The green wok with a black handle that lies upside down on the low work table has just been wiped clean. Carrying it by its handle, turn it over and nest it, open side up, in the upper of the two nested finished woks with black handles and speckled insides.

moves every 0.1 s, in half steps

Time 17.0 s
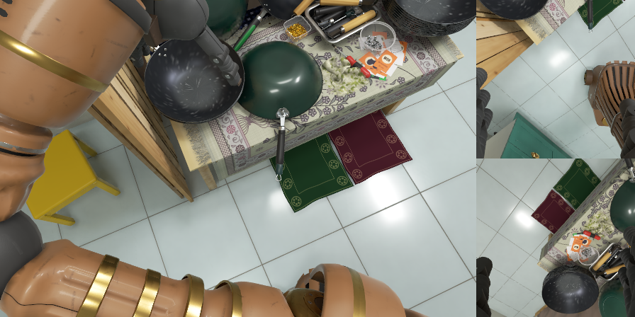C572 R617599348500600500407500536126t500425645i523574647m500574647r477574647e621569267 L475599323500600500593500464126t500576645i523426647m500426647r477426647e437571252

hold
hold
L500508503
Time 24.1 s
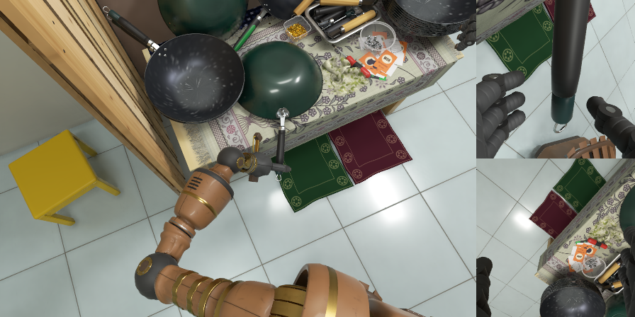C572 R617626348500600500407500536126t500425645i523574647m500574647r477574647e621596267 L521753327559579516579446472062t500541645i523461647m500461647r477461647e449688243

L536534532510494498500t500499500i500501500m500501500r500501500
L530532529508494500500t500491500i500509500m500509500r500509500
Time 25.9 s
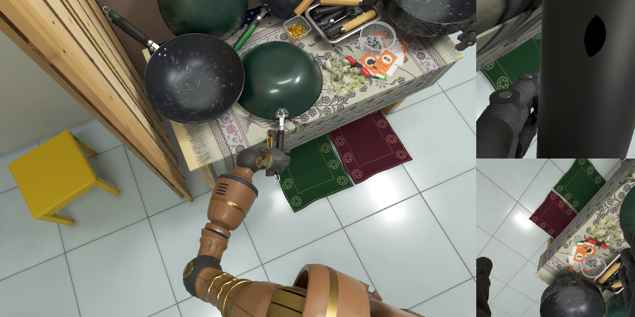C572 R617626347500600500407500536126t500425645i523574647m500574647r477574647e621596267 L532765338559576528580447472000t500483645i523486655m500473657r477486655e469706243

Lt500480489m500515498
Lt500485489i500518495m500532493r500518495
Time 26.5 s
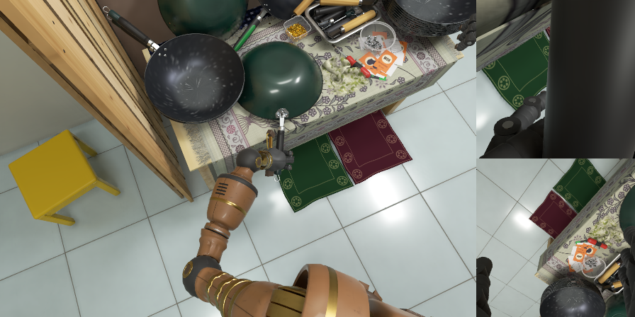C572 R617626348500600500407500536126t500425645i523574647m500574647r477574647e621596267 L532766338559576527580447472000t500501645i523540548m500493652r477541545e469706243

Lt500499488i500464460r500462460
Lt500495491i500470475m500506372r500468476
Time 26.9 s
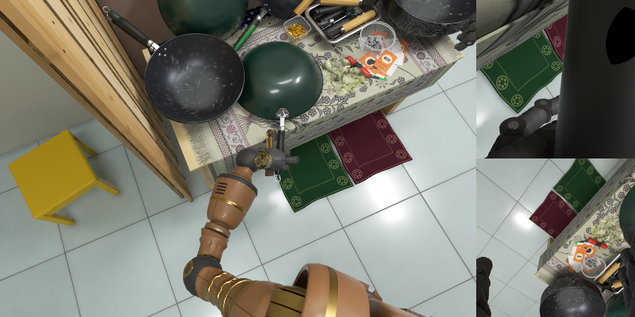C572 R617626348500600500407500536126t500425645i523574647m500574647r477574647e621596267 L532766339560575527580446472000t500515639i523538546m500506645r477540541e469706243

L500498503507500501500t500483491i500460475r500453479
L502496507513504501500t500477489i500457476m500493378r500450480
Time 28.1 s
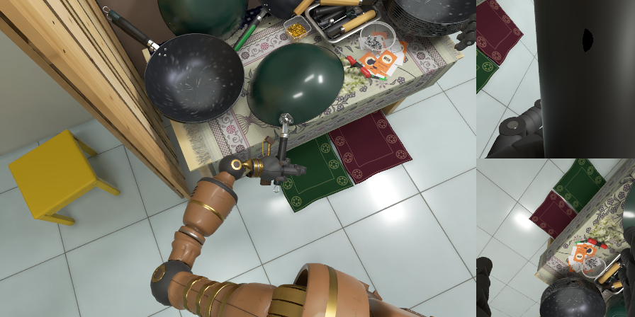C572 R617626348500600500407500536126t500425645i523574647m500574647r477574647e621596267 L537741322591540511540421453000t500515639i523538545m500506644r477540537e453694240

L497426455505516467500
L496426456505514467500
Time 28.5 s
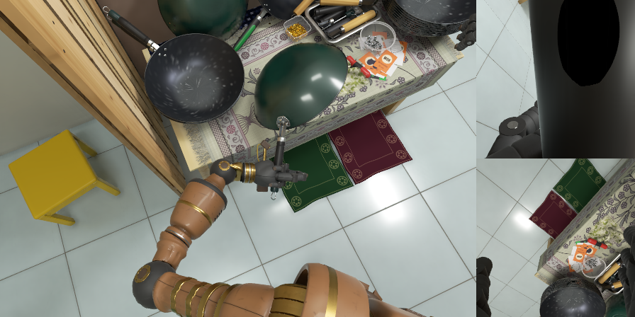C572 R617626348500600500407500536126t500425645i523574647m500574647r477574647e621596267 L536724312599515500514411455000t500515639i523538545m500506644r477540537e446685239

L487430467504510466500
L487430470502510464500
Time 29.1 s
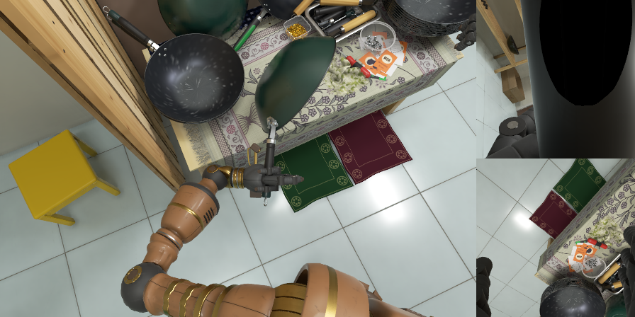C572 R617626348500600500407500536126t500425645i523574647m500574647r477574647e621596267 L529703304596474492473410465000t500515639i523538545m500506644r477540537e442680238

L475444489505508464500t500478493
L473448492507508466500t500478492
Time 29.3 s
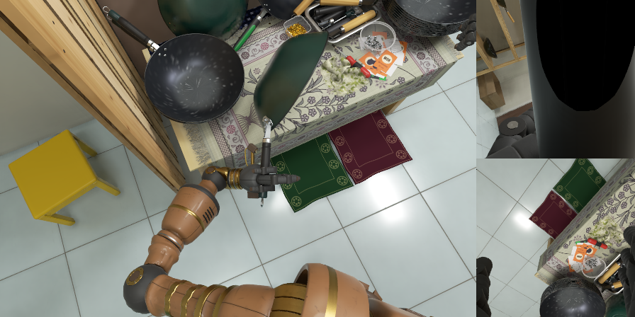C572 R617626348500600500407500536126t500425645i523574647m500574647r477574647e621596267 L526697303591460491459414469000t500515639i523538545m500506644r477540537e443681237

L469450496508506464500t500478493
L467454500508506464500t500478492
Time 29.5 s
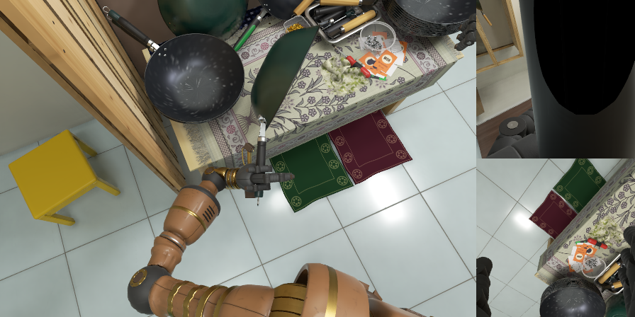C572 R617626348500600500407500536126t500425645i523574647m500574647r477574647e621596267 L522691303585448490447420472000t500515639i523538545m500506644r477540538e444683237

L466456505508506464500t500478493
L465458509508506464500t500478492
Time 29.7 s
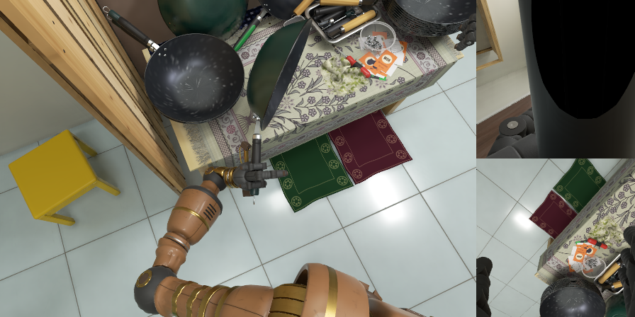C572 R617626348500600500407500536126t500425645i523574647m500574647r477574647e621596267 L519688304578439490439426474000t500515639i523538545m500506644r477540538e446687236

L464462513511506464500t500478493
L464466516511504464500t500478492
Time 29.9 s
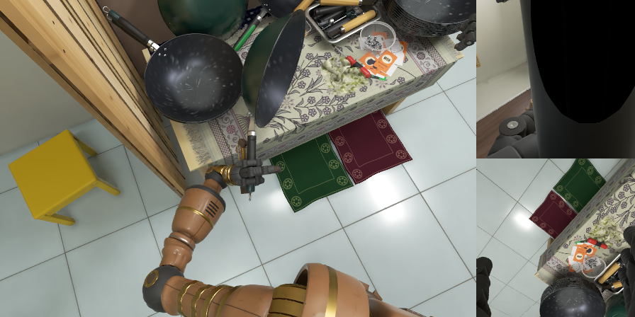C572 R617626348500600500407500536126t500425645i523574647m500574647r477574647e621596267 L514684305569428490428435476000t500515639i523538545m500506644r477540538e450691237

L463468518511504464500t500478493
L461470519511504464500t500478492
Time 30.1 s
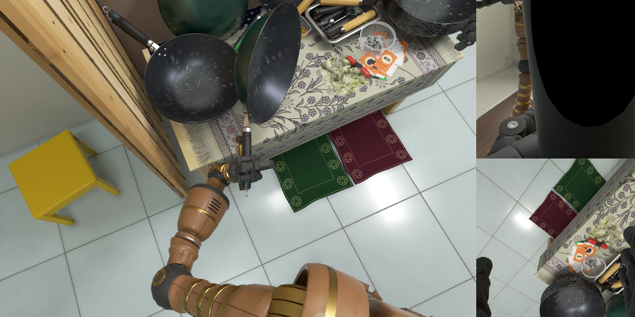C572 R617626348500600500407500536126t500425645i523574647m500574647r477574647e621596267 L508680308555417490417448478000t500515639i523538544m500506644r477540538e454694238

L462472522511504464500t500478493
L462474522511502464500t500478492
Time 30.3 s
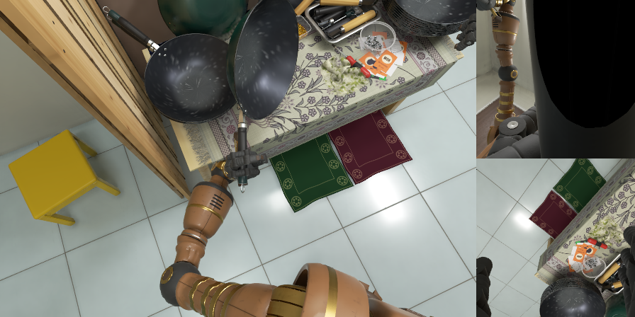C572 R617626348500600500407500536126t500425645i523574647m500574647r477574647e621596267 L503678311543410490411460479000t500515639i523538544m500506644r477540538e457698239

L460476523511502464500t500478493
L457478524509502463500t500478492
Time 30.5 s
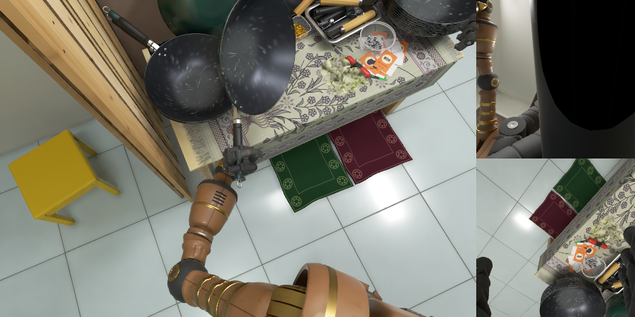C572 R617626348500600500407500536126t500425645i523574647m500574647r477574647e621596267 L500677313533406491407469480000t500515639i523538544m500506644r477540538e461701241

L457480524511502461500t500478493
L456480522512500462500t500478492
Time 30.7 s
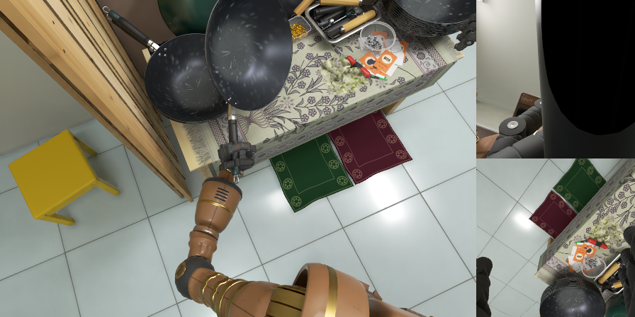C572 R617626348500600500407500536126t500425645i523574647m500574647r477574647e621596267 L493675317515401492403487480000t500515639i523538544m500506644r477540538e465703242

L454480521511500464500t500478493
L453484520508500464500t500478492
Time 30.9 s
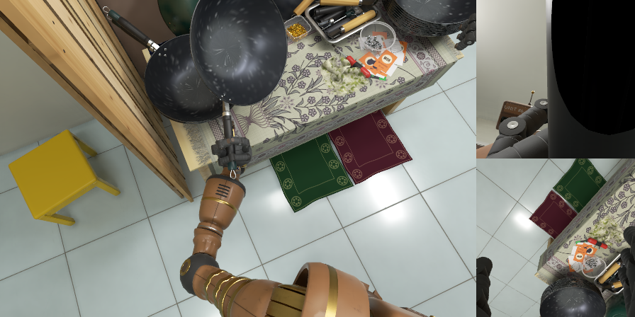C572 R617627348500600500407500536126t500425645i523574647m500574647r477574647e621596267 L487674320501400494402500480000t500515639i523539543m500506644r477540538e467704244

L451486516506498463500t500478493
R501496496 L448484513506496463500t500478492
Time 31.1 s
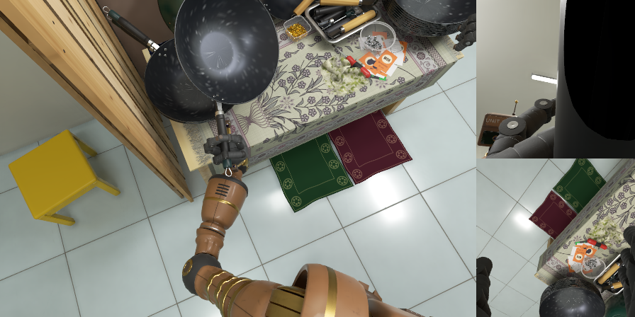C572 R616626347500600500407500536126t500425645i523574647m500574647r477574647e621595266 L481673321487401496403514478000t500515639i523539542m500507644r477540538e469705244

L450488511504496466500t500478493
L455490511502496467500t500478492
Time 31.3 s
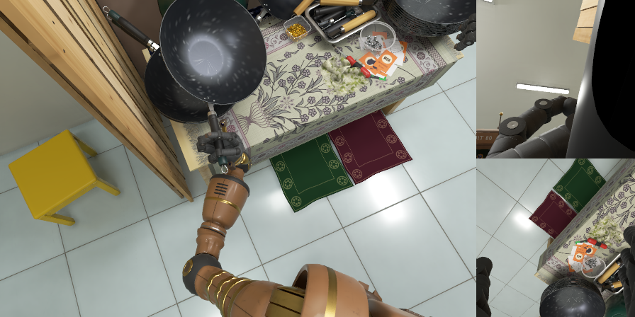C572 R617626348500600500407500536126t500425645i523574647m500574647r477574647e621596267 L475673323475403499406525475000t500515639i523539540m500507644r477540539e469705244

L459490507503496470500t500478493i500452478
L462490504504496471500t500478492
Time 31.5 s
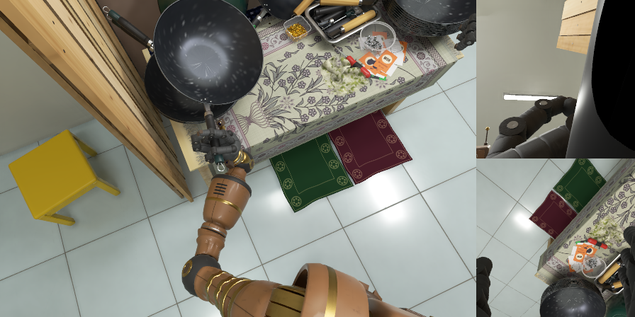C572 R617626348500600500407500536126t500425645i523574647m500574647r477574647e622597267 L471673324464407502410534472000t500515639i523539540m500507644r477540538e468705243

L462492504504496474500t500478493
L463492502503498479500t500478492
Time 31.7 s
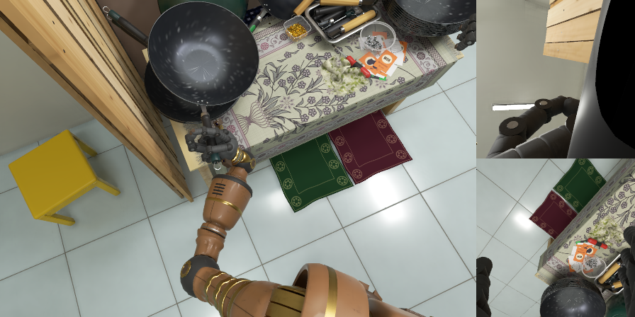C572 R617626348500600500407500536126t500425645i523574647m500574647r477574647e622597267 L466673325455411505415542469000t500515639i523539540m500507644r477540538e468705243

L464492498503498479500t500478493
L467494498505496480500t500478492
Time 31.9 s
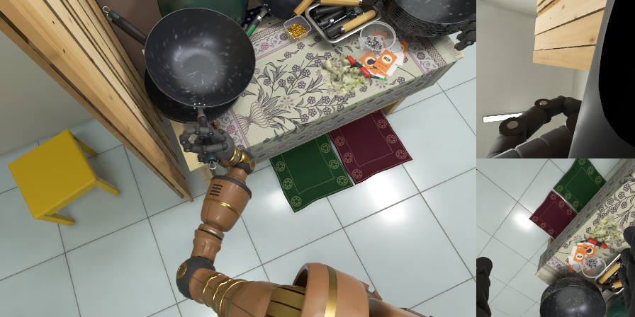C572 R617626348500600500407500536126t500425645i523574647m500574647r477574647e621596267 L462673326448415508419547466000t500515639i523539540m500507644r477540538e465704242

L473494500505496483500t500478493
L476494500503498484500t500478492
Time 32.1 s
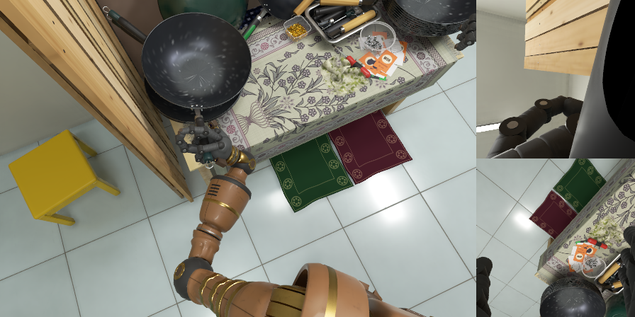C572 R617626348500600500407500536126t500425645i523574647m500574647r477574647e621596267 L459673326442419510422551463000t500515639i523539540m500507644r477540538e464703242

L484494499507500490500t500478493
L493494499511500494500t500478492
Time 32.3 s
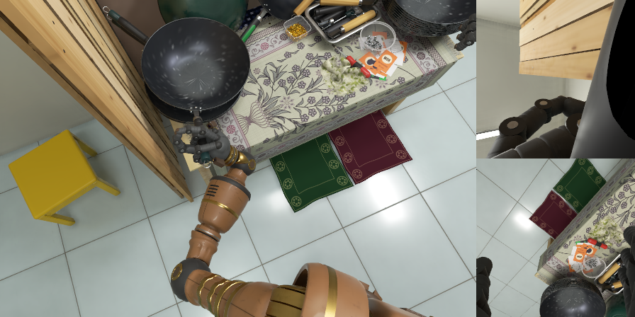C572 R617626348500600500407500536126t500425645i523574647m500574647r477574647e621596267 L458673326440421511424553462000t500515639i523539540m500507644r477540538e463702241

L499492499513500498500t500478493
L500492497t500478492
Lt500478493
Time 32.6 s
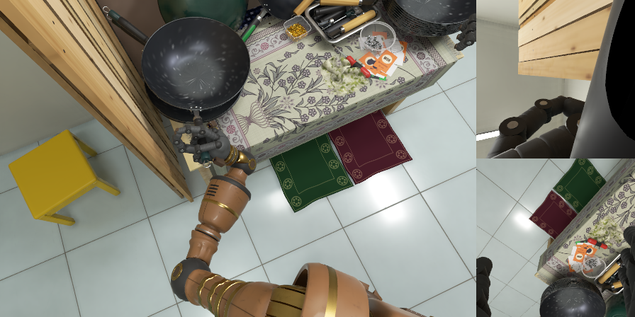C572 R617626348500600500407500536126t500425645i523574647m500574647r477574647e621596267 L458673326439421511424553462000t500515639i523539540m500507644r477540538e463702241

L496506496515498498500t500478492
L491526495515496495500t500478493
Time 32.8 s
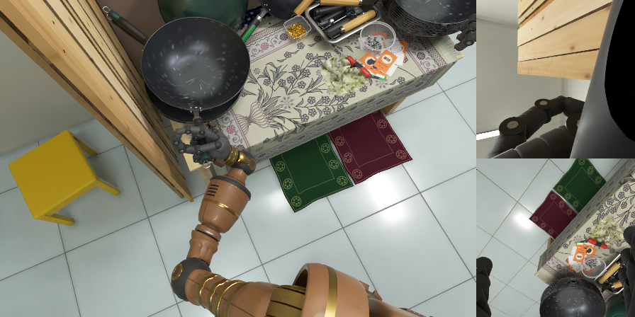C572 R617626348500600500407500536126t500425645i523574647m500574647r477574647e621596267 L457674326439421511424553462000t500515639i523539540m500507644r477540538e463702241

R501498499 L490540493517496493500t500478492
L490544493517496493500t500478493
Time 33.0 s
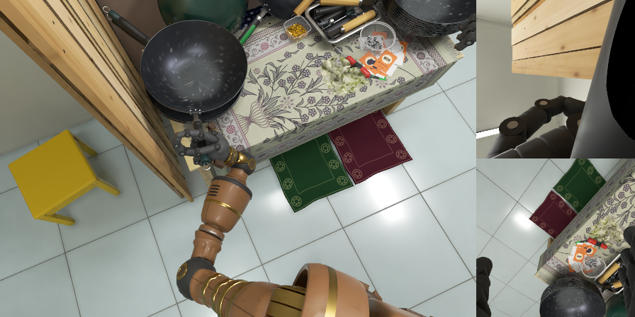C572 R617626348500600500407500536126t500425645i523574647m500574647r477574647e621596267 L456680325437423508427556462000t500515639i523539540m500507644r477540538e466704242

L493540493515496495500t500478492
L496534496514498496500t500478493
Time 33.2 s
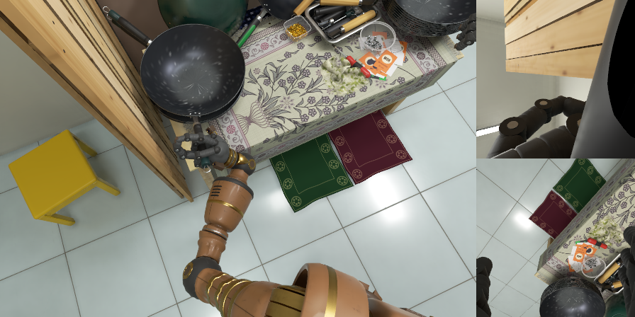C572 R617626348500600500407500536126t500425645i523574647m500574647r477574647e621596267 L455685325435424506428558461000t500515639i523539540m500507644r477540538e470706242

L497530497t500478492
L499526499t500478493
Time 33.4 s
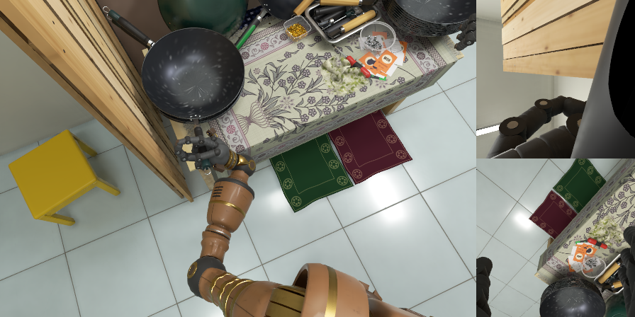C572 R617626348500600500407500536126t500425645i523574647m500574647r477574647e621596267 L455688325435424505429559461000t500515639i523539540m500507644r477540538e472708242

L499518499511500499500t500478492
L499506499507500498500t500478493
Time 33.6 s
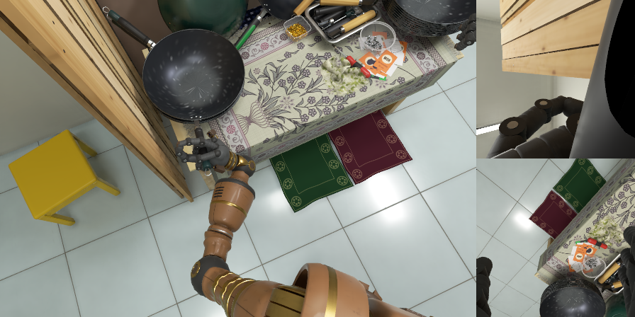C572 R617626348500600500407500536126t500425645i523574647m500574647r477574647e621596267 L455692325435424505429559462000t500515639i523539540m500507644r477540538e474709243

L499502501503500497500t500478492
L499502501500500497500t500478493
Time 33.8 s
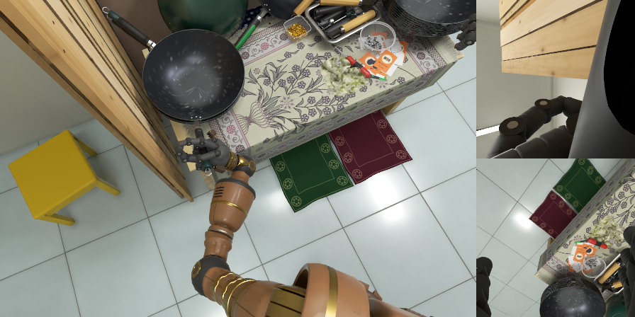C572 R617626348500600500407500536126t500425645i523574647m500574647r477574647e621596267 L455692326434425506429559461000t500515639i523539540m500507644r477540538e474709243

Lt500478492
Lt500478493
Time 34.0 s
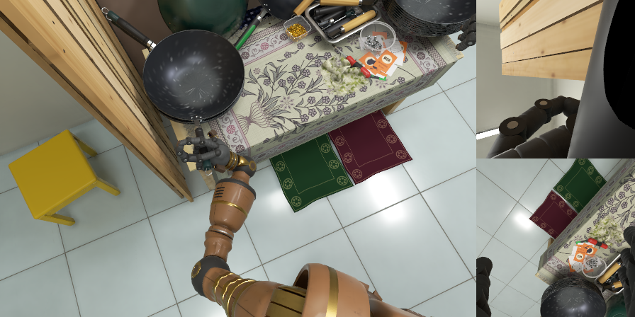C572 R617626347500600500407500537126t500425645i523574647m500574647r477574647e622596267 L455692326434425507430559460000t500515639i523539540m500507644r477540538e474709243

R500500500 L501502499t500478492
R499500501 L499502499503500500500t500478493
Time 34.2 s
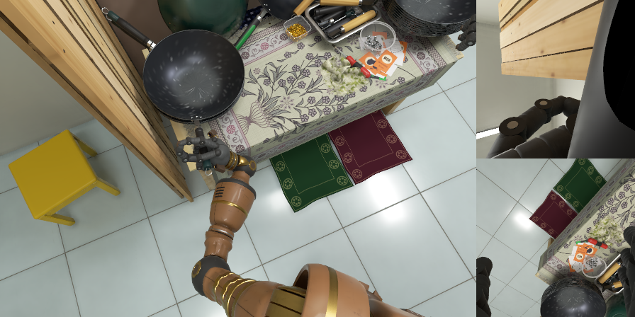C572 R617626347500600500407500536126t500425645i523574647m500574647r477574647e622596267 L455692326434426506430559460000t500515639i523539540m500507644r477540538e474709243

Lt500478492
Lt500478493
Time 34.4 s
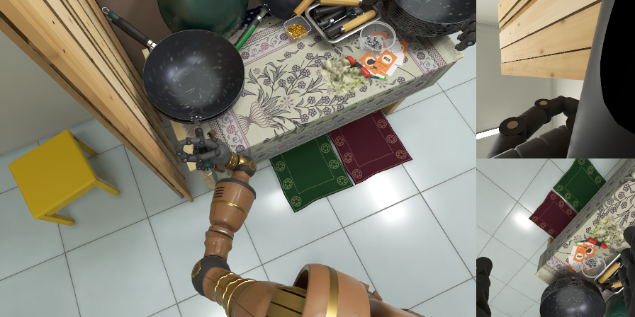C572 R617626348500600500407500536126t500425645i523574647m500574647r477574647e622597267 L455692326433426506430559460000t500515639i523539540m500507644r477540538e474709243

R499498499 Lt500478492
Lt500492498i500473483m500500380r500475483
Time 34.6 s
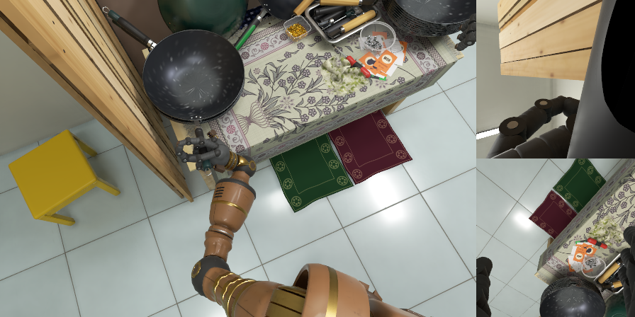C572 R617626348500600500407500536126t500425645i523574647m500574647r477574647e622597267 L454692326433426507430559460000t500515639i523539540m500507644r477540538e474709243

Lt500500502i500488492m500519397r500490494
R501500499e500486494 L501500499t500522511i500504530m500535441r500505533
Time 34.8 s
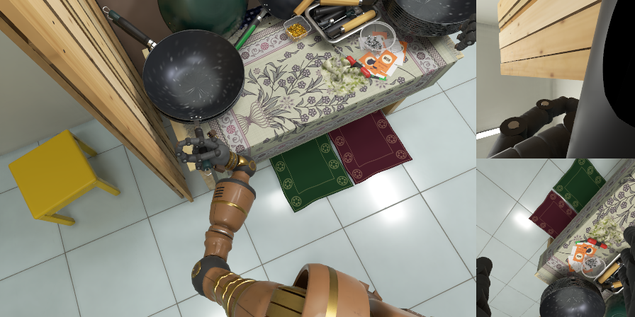C572 R617626348500600500407500536126t500425645i523574647m500574647r477574647e621598267 L454692326433426506430559460000t500519638i523540544m500510642r477541541e474709243

Lt500546511i500488577m500509485r500488580
Lt500552503i500437603m500454515r500437605
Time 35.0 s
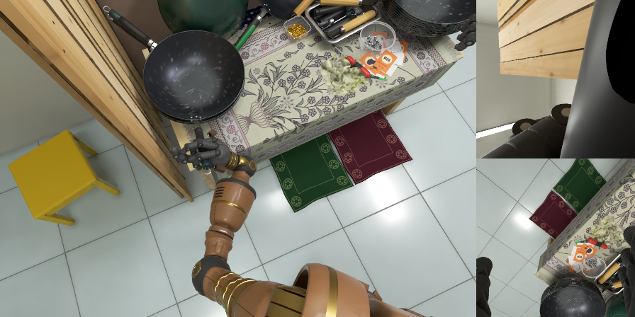C572 R617626348500600500407500536126t500425645i523574647m500574647r477574647e621596267 L455693326433426506430560461000t500541649i523546570m500533611r477547570e474709243

Lt500539495i500381576m500390535r500382577
Lt500524492m500410521r500393534
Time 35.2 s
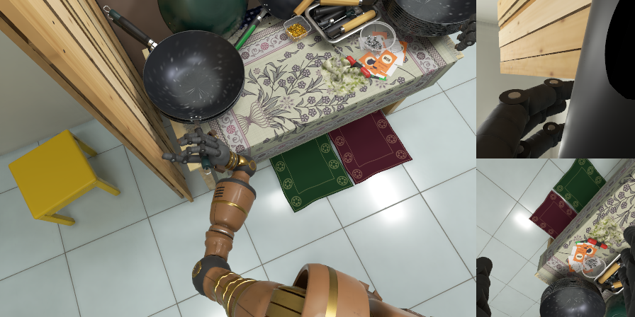C572 R617626348500600500407500536126t500425645i523574647m500574647r477574647e621596267 L455693326433426506430560461071t500571648i523494647m500481651r477495647e474709243

Lt500512494
Lt500504498i500475494m500478493r500473493
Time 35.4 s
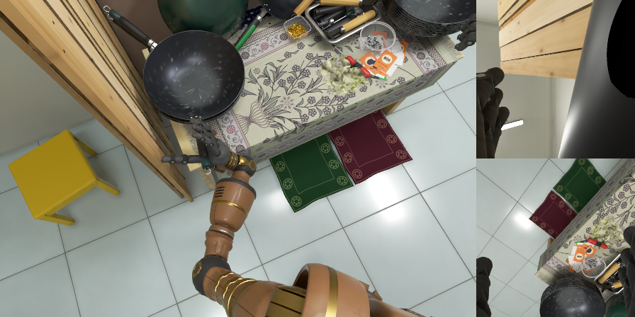C572 R617626348500600500407500536126t500425645i523574647m500574647r477574647e621596267 L455693326434425506430560461126t500580644i523434649m500433651r477436650e474709243

L501502499t500499500m500490496
L511516494t500497501
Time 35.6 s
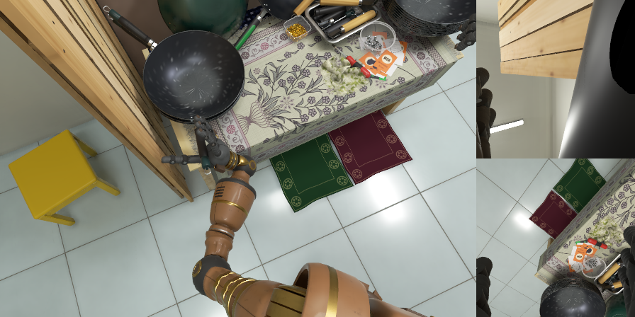C572 R617627348500600500407500536126t500425645i523574647m500574647r477574647e621596266 L455693325434425506430559461126t500580643i523427647m500426648r477428647e474709243

R500496497 L523532489499500499500t500497502m500498499
L536544489m500500499
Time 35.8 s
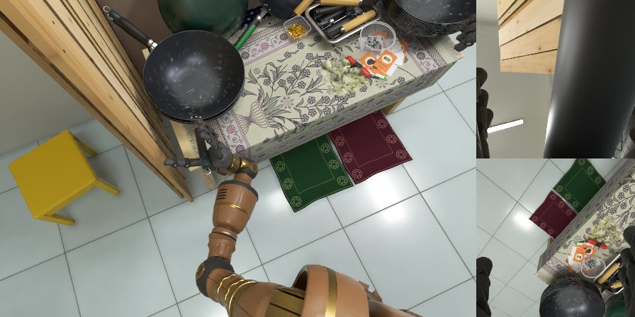C572 R616626347500600500407500536126t500425645i523574647m500574647r477574647e621595266 L457696324433426506430560461126t500578644i523426647m500424647r477426646e477711242

L551546491498500496500m500501500
L565544496500502494500
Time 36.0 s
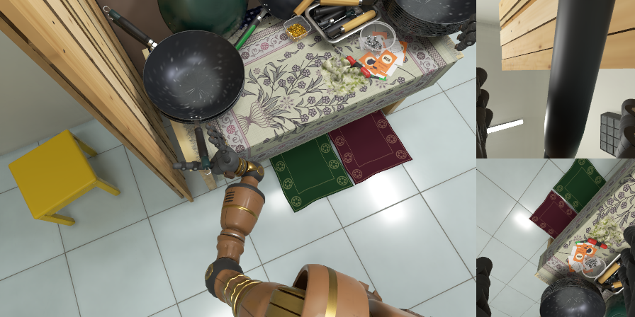C572 R617626348500600500407500536126t500425645i523574647m500574647r477574647e621595266 L462702323432427506431560460126t500578645i523426647m500425647r477426646e483714241

L575540497500502494500t500499500
L578534500498500496500t500499500m500501500
